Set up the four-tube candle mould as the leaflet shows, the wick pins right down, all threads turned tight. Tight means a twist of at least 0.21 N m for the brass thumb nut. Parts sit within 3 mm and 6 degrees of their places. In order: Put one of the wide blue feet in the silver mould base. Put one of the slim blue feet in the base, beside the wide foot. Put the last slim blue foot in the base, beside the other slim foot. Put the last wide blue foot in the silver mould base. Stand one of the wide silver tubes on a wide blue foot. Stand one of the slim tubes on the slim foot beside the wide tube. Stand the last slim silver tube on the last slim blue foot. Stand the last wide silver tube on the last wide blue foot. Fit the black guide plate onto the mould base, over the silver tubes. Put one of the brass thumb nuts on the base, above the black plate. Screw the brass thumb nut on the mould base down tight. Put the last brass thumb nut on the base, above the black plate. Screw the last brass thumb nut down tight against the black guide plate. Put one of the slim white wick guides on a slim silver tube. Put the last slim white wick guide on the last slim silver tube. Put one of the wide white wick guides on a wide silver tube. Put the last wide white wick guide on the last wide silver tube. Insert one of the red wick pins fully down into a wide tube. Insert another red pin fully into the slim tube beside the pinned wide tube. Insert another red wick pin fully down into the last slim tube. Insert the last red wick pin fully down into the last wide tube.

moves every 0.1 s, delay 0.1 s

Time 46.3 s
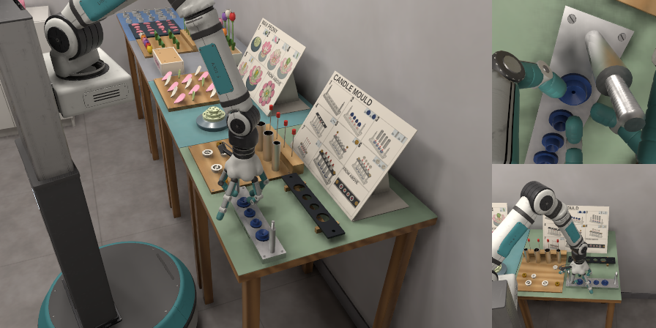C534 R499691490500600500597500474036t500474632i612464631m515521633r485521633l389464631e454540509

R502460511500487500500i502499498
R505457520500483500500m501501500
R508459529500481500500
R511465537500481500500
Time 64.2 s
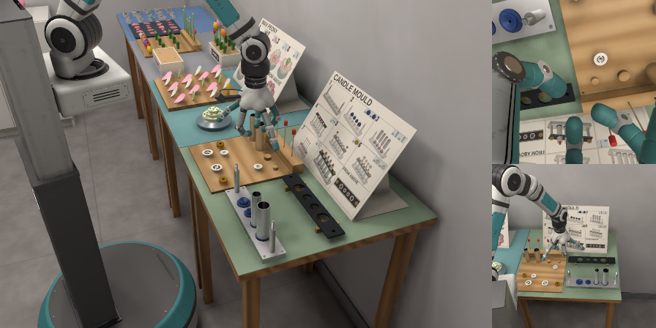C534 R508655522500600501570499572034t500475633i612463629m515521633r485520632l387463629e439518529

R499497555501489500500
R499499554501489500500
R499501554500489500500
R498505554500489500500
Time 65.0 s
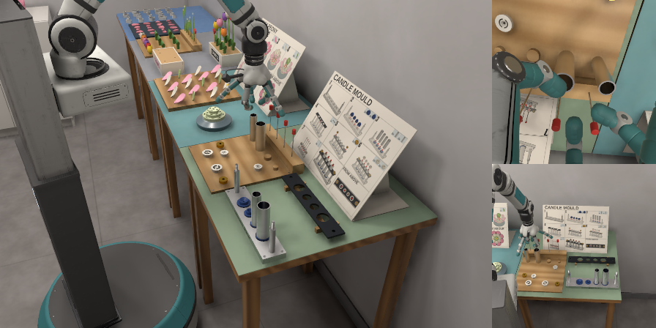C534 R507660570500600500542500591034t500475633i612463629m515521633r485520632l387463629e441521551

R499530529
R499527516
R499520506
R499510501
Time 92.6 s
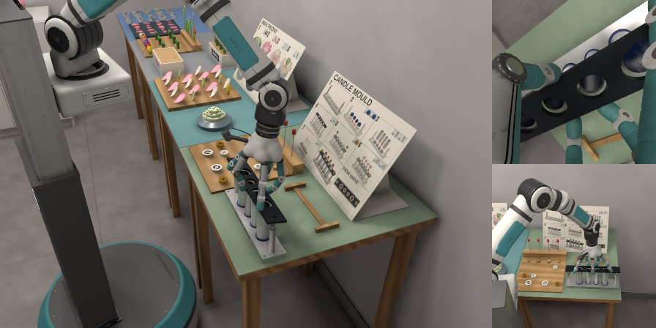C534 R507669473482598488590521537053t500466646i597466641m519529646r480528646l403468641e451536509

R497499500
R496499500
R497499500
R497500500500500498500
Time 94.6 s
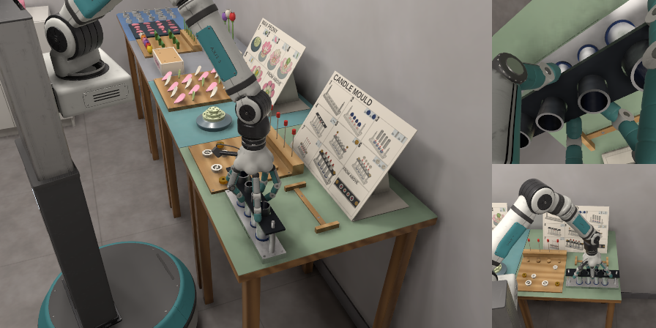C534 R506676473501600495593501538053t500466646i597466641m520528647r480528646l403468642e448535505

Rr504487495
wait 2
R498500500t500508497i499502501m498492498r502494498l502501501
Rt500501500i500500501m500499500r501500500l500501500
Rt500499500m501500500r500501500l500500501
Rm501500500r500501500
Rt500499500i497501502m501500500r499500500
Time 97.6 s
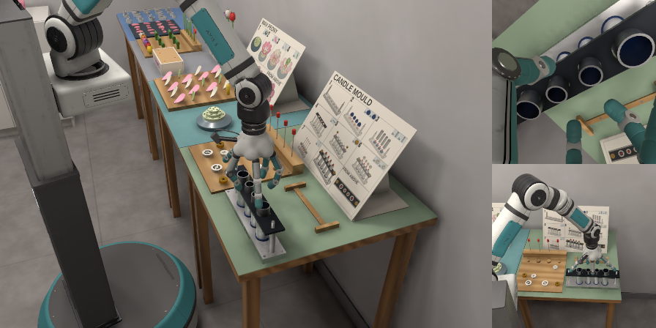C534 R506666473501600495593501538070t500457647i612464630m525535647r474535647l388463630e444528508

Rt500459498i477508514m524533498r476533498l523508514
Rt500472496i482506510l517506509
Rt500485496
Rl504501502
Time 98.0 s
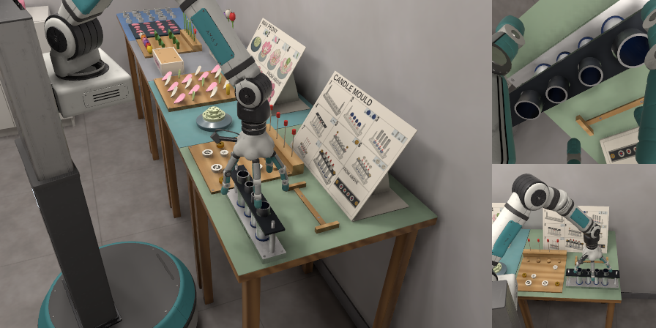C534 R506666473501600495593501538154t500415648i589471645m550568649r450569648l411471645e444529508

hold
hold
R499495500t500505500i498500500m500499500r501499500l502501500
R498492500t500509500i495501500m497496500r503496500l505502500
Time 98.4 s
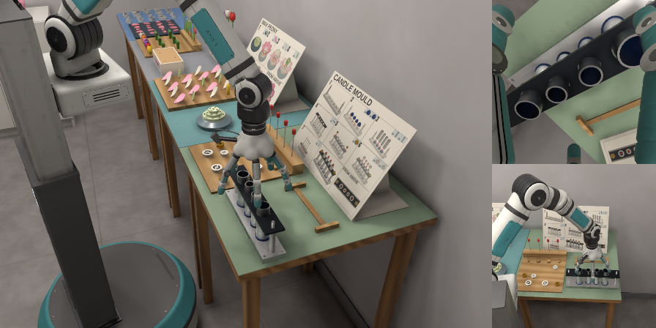C534 R506666473501600495593501538158t500409646i586472647m552572647r447572647l414472647e444529508

R498489501t500511500i492502500m495494500r505494500l508503500
R498486502t500510500i491503500m494492500r506492500l509503500
R499482502t500508500i490503500m494492500r506492500l510503500
R498480502t500506499i490503499m494492499r506492499l510503499
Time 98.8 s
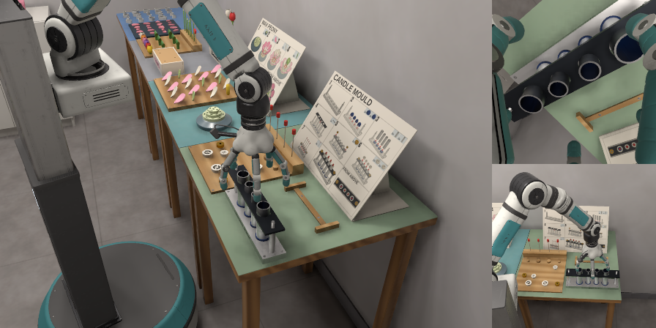C534 R506661473501600495593501538145t500421647i577475647m548566647r452566647l422475647e442526509

R497477504t500504499i490503499m494492499r506492499l510503499
R496475506t500505500i490503500m494492500r506492500l510503500
R495474508t500506500i490504500m494492500r506492500l510503500
R494474510501501500500t500507500i489504500m494491500r506491500l511503500
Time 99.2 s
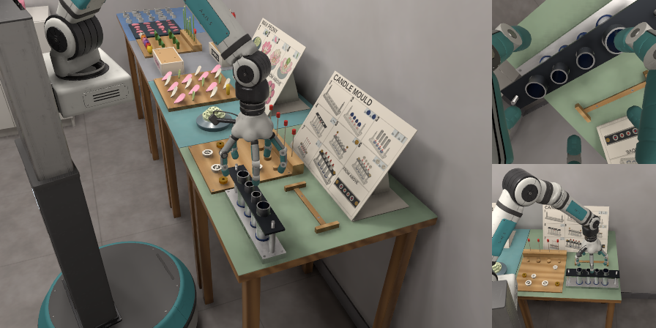C534 R505652474501600495593501538124t500428646i565478646m540556647r459556647l434479646e437521512

R493475512t500508500i489504500m494491500r507491500l512504500
R492477513t500508500i489504500m494491500r507491500l512504500
R491479515t500508500i489504500m493491500r507490500l511504500
R489481518t500508500i489504500m493490500r507490500l511504500
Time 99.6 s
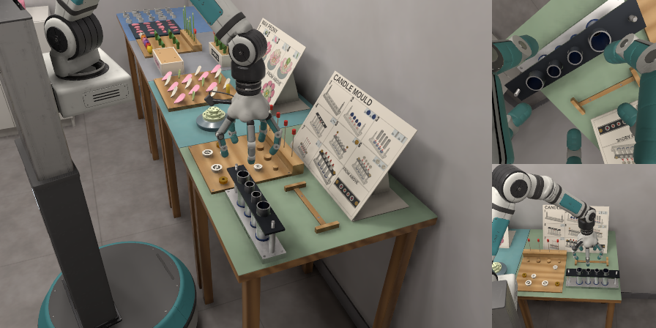C534 R503641479501600496593500537102t500437646i553483647m534546647r467546647l447483646e430515516

R489485520501500500500t500508500i489504500m493490500r507490500l511504500
R488489521t500510500i488503500m493490500r507490500l511504500
R488493521501501501500t500511500i488503500m493490500r507490500l511503500
R488497522t500511500i488503500m493490500r507490500l511503500
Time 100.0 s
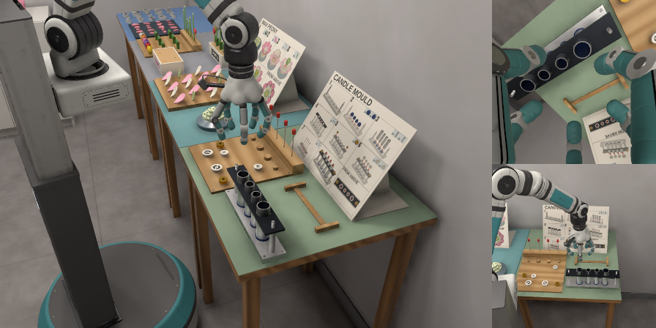C534 R498635488501600496593500537077t500447646i540487647m526535647r475535647l460487647e423510522

R488502522t500511500i489504500m493490500r507490500l511503500
R488505522t500511500i495502500m496495500r503495500l505502500
R488509521t500511501i495502500m496495500r503495500l505502500
R488513520501500500500t500511501r502497500l504501500
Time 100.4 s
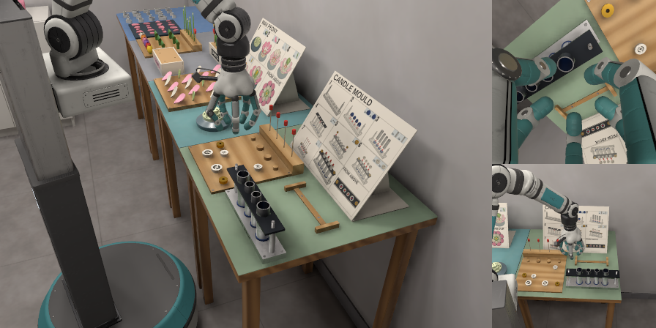C534 R493636497501600497593501536050t500461646i528491647m518524647r482524647l471491647e420508526

R489517518t500501500i496501499m497496499r503496499l504501499
R490519516501501500500t500506497i489504495m493490495r507490495l512504495
R491521515t500504500i499500500m499499500r501500500l501500500
R492522514t500505499i497501499m498497499r502497499l503501499
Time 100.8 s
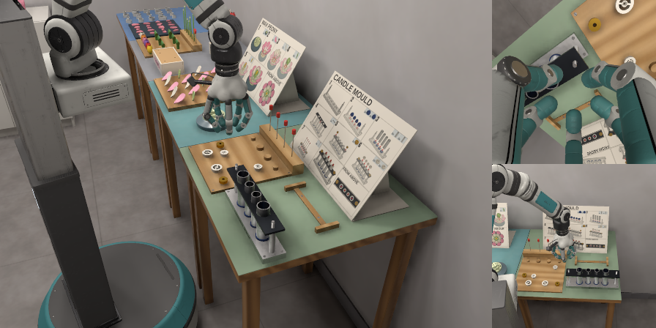C534 R489643505501600497593500536038t500468646i523492646m514520646r485520646l477492646e420508527

R493523512t500508497i492503496m495493496r505493496l507502496
R494524510501500500500t500500501i503499501m502503501r498503501l497499501
R494524509t500499501
R494525508
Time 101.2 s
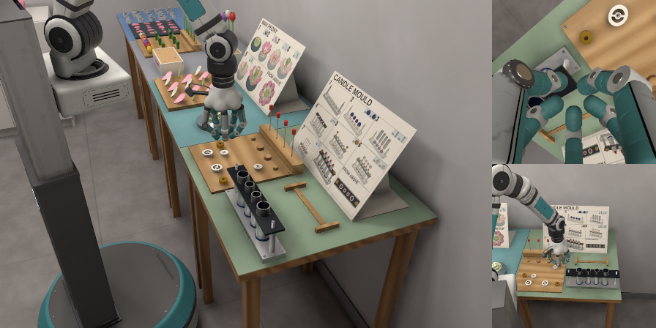C534 R486653511500600498594500535023t500476644i517494643m510514643r489514643l482494643e425510527

R495525507l496499502
R496525506501501500500
R497526505
R497526505
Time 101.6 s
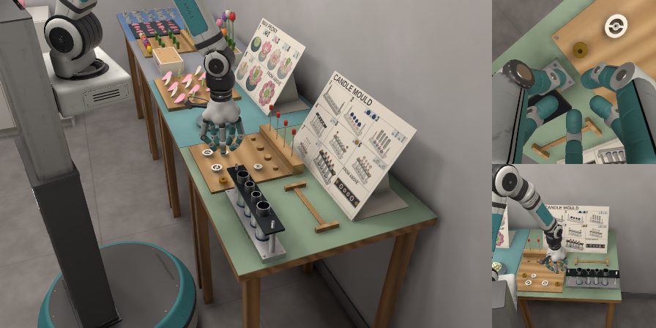C534 R484664514500600499594500535036t500473646i524492646m515521646r485521646l475492646e433515527

R497526504
R498526503
R498525502
R498524502501501500500
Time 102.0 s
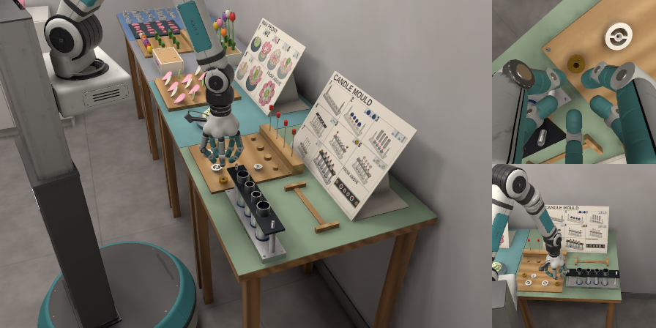C534 R484676516500600499594500535036t500473646i524492646m515521646r485521646l475492647e442521525

R498521501
R498518500
R499515501
R499512501
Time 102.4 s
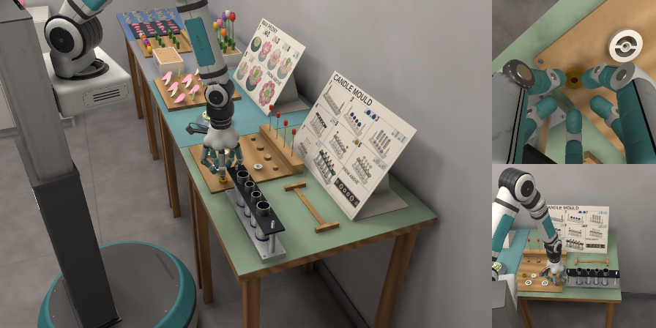C534 R483686516500600500594500534036t500473646i524492646m515521646r485521646l475492647e449528524

R499509500
R499507500
hold
R499500500
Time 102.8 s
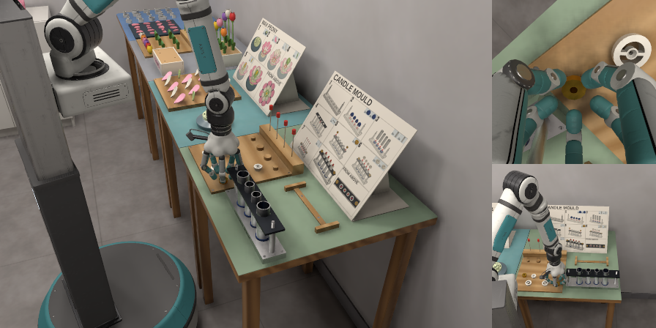C534 R483691517500600500594500534036t500473646i524492646m515521646r485521646l475492647e452532523

hold
hold
hold
R499504500t500501500i499500500m499499500r501499500l502501500
R499509499t500504500i496501500m497496500r503496500l505502500
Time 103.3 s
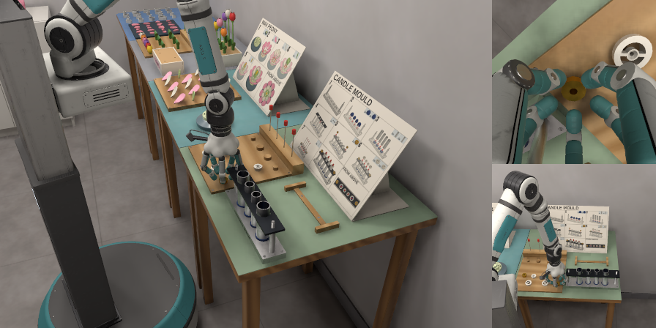C534 R483691517500600500594500534036t500473646i524492646m515521646r485521646l475492647e452532523

R500510499
R500507500t500504500i496501500m497496500r503496500l505501500
Rt500504500i496502500m497496500r503496500l505501500
Rt500504500i496502500m497496500r503496500l505501500
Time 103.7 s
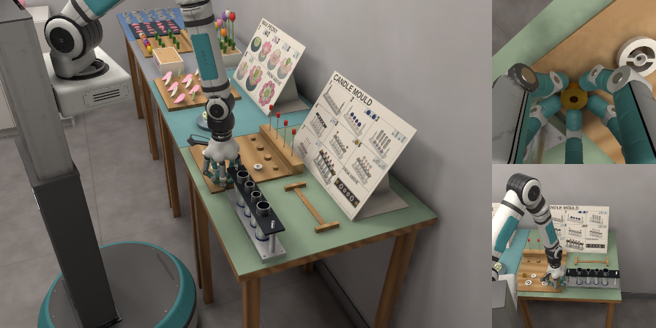C534 R483695517500600500594500534027t500478646i521493646m512517647r488517647l480494647e455535523

Rt500505500i496502500m498498500r503496500l501500500
Rt500501500i499500500m498498499r501498499l503501499
Rt500504497i494502497m496494496r504494496l508503496
R499499500t500507495i490503494m493490493r507491493l512504493
R499492500t500509495i488504493m492489493r508489493l514505492
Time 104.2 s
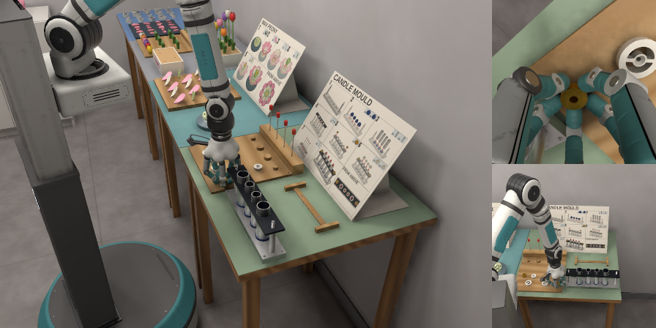C534 R483695517500600500594500534024t500479647i519494647m511516647r489516647l482494647e455535523

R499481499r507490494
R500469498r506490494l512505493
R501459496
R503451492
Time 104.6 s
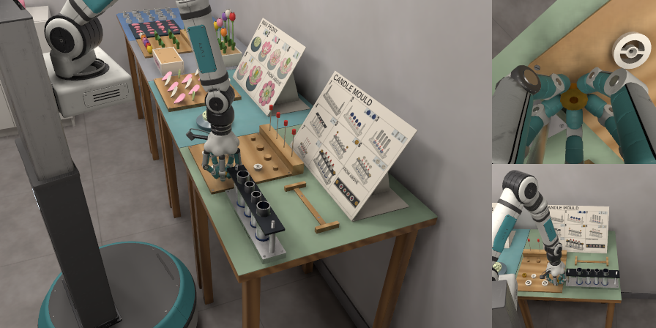C534 R484688516500600500594500534022t500480646i518494646m511515646r490515646l483494647e450529524

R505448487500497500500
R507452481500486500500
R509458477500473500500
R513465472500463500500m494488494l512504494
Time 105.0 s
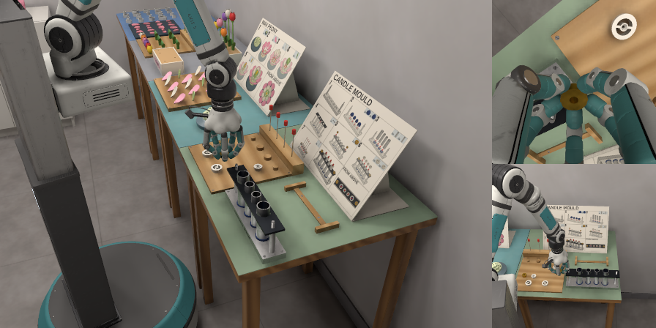C534 R486667511501600500591499542022t500480646i518494646m510516646r490515646l483494646e435517524

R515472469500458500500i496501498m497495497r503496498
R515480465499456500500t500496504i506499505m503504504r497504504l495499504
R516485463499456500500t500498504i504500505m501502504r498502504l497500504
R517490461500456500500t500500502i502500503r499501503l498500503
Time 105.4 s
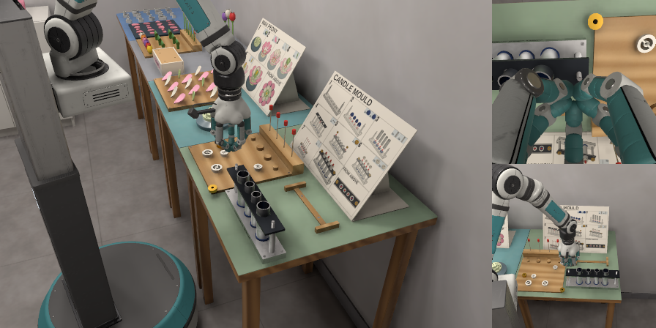C534 R492654498501600500551499586008t500486644i511496643m507509643r493509643l490496643e430514521

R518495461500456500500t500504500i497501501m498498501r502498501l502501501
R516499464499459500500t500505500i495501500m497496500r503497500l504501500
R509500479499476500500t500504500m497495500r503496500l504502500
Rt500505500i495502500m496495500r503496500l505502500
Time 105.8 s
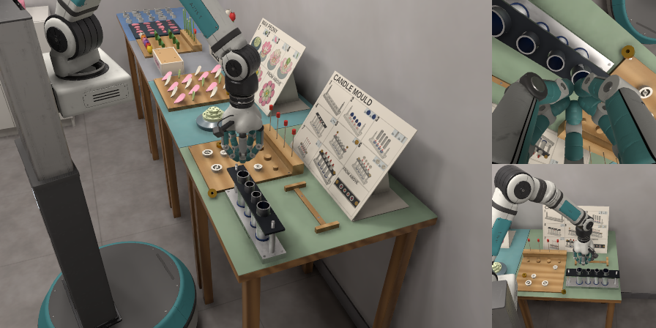C534 R499652481500600501490499599009t500487646i512496647m507510647r493510647l489496647e434518513

Rt500506500i494502500m495493501r504495500l506502501
R498498501500500500500t500500499i498501499m497496501r502497500l503501501
R497495502t500496499i503499498m503504497r498503498l496499498
R493491505t500493498i507498498m507510498r496506497l492497497
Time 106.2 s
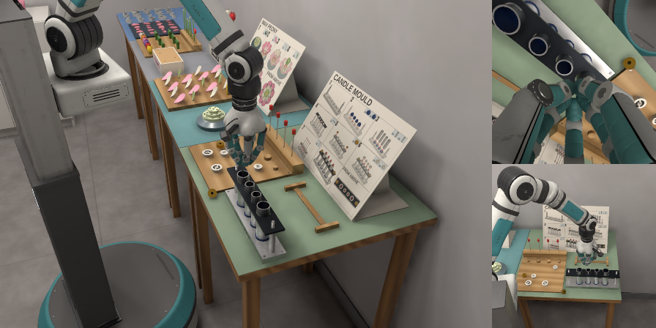C534 R500652479500600500483499599006t500489648i511496649m506508651r493510650l490497650e434519513

R486496511502503499500t500491499i510497498m509512498r494508497l489497497
R479505517504506498500t500490500i511497500m507510498r493509499l488496499
R472518522507508498500m504506498
R469528524508510498500
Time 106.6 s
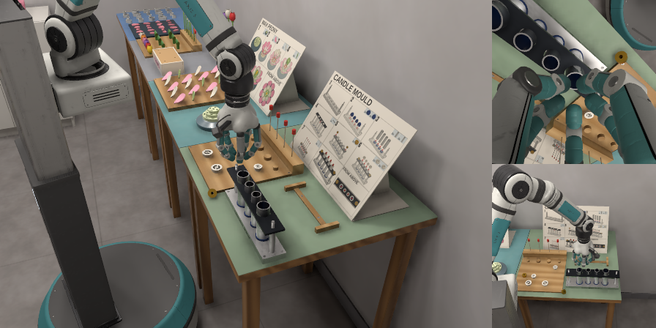C534 R495651484501600504487497599025t500479646i519494646m513517648r488516646l481494646e431516514

R470536523509511499500
R472540522510511499500
R475544520510511499500
R478546517510511499500
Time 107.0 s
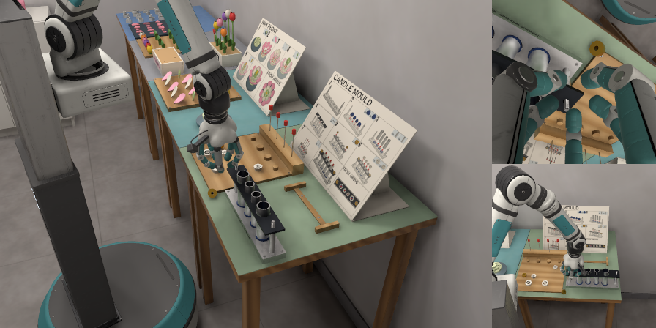C534 R483666494505599516503483599033t500475647i524492647m514520646r485520646l476492646e432518511

R483544512508510499500
R488541508507508500500
R493532505504504500500
R497522503
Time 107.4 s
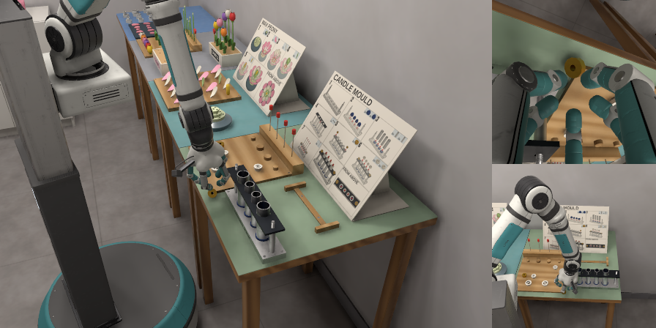C534 R475685500509596528517471594034t500475647i524492647m514520646r485520646l476492646e441530502

R499511501
hold
hold
hold
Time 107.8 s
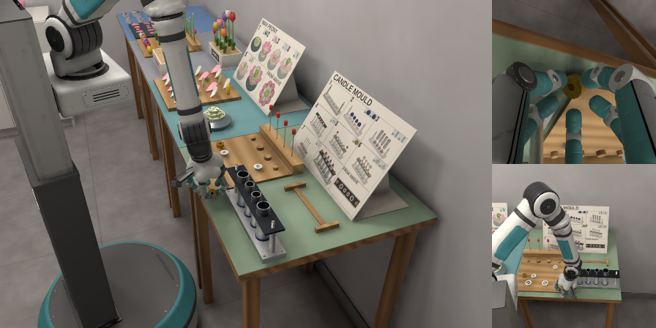C534 R475692501509595529518470594034t500475647i524492647m514520646r485520646l476492646e444535499

R499503502501503500500
R500507503501504500500
R500508503500503499500
R501507502500501499500
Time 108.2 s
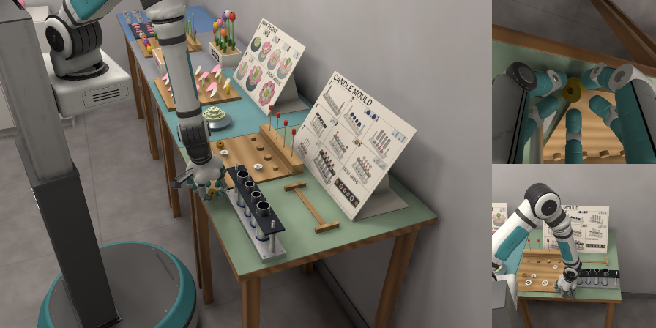C534 R475694502510595529521469593034t500475647i524492647m514520646r485520646l476492646e445536498

R500506502
R500504502
hold
hold
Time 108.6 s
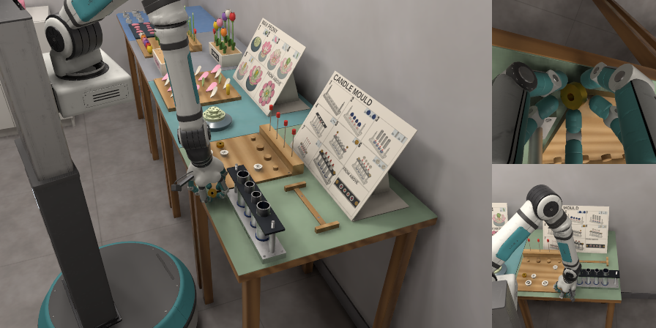C534 R475696502511595529521469593033t500476646i524492647m514520646r485520646l476492646e447538498

Rt500501500i498501499m499499500r501499500l501500500
Rt500505500i494502499m497496500r503497500l504501500
Ri495502500
Rt500505500i496501500m497496500r503496500l504502500
Rt500505500i496501500m497496500r503496500l504502500
Rt500505500i495502500m497496500r503496500l504502500
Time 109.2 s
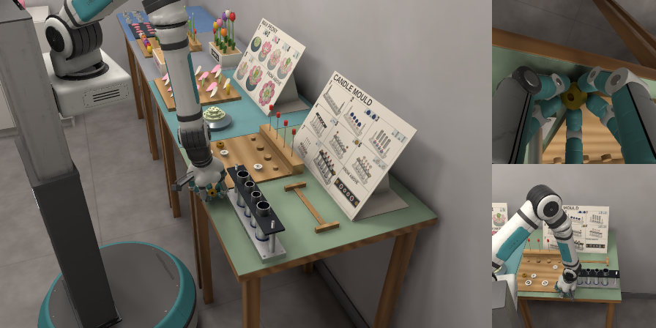C534 R475696502511595529521469593025t500480647i519494647m512517647r488517646l479493646e447538498

Rt500499500m500500499r500500499l505501500
Rt500503498i497501498m498496497r502497498l503501498
Rt500505497i494502496m495493496r505494496l506502497
Rt500505498m496494497r504494497l504502497
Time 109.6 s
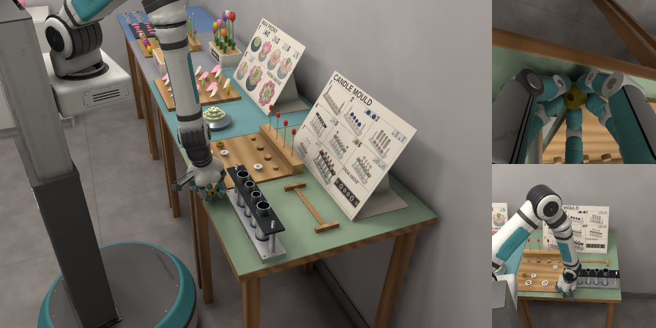C534 R475696502511595529521469593023t500482647i517494648m511516647r488516647l482494647e447538498

Rt500502499i496502497r503495498
Rt500502499i496502498r504496498
R499498500i495503497r505495497
R499496499t500503499m497495498
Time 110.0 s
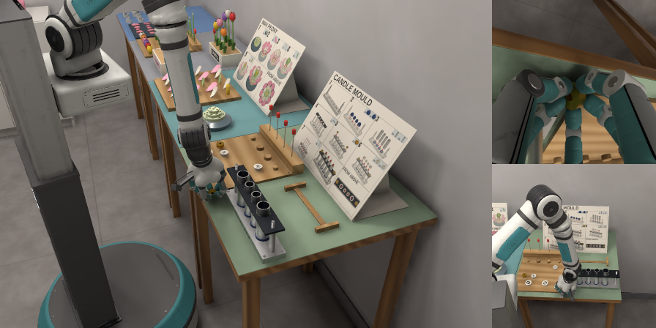C534 R475696502511595529521469593019t500484646i517494646m510515646r488515646l484494645e447538498

R499494499i494503497
R498492498
R498491498
R498491498i494504497
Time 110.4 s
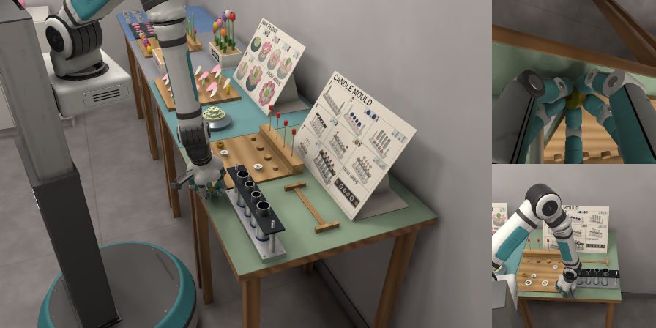C534 R475694502511595529521469593018t500485646i517494646m510514646r489515646l484494646e445536498

R499492498r505495497
R499495499m497496497
Ri495504497
Rm497495497
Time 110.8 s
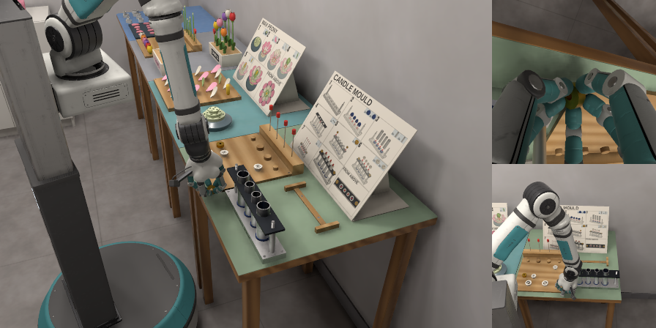C534 R475691501511595529521469593018t500485646i517494646m510514646r489515646l484494646e444534499

hold
hold
Rl503501499
R499495501
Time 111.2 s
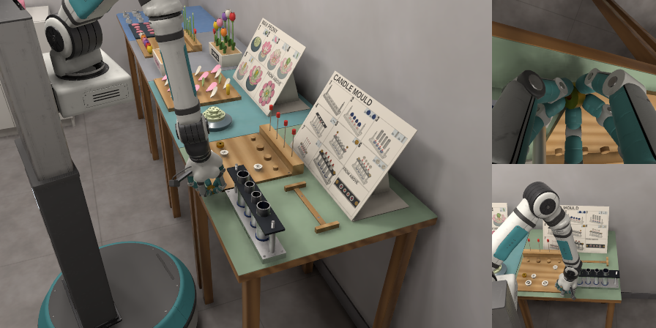C534 R475691501511595529521469593017t500485646i517494646m510513646r489515646l484494646e444534499

R500488501500501500500r506495497
R500481502498504503500
R500476503495508506500
R502474504492512508500
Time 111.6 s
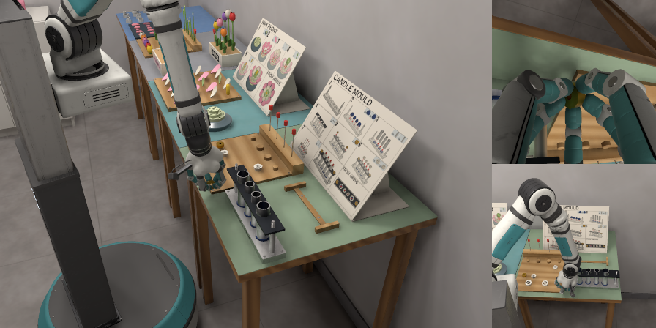C534 R475686501509596527526472592017t500485646i517494646m510513646r489514646l484494646e442530501

R504474506491513508500
R504476509492514507500r506496496
R506478512492514507500
R509481515491514507500i495504497
